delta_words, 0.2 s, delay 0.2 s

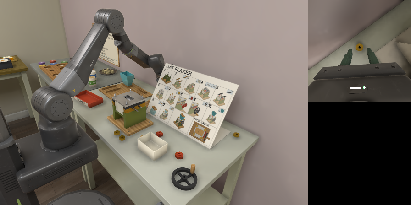R 103 522 1137, 36 93 7, 19 0 -98, 46. Base. Camera 1431, 1 47 88, 100 -2 0

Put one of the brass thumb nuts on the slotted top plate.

R right 2 down 5 tipaway 0 B500500500
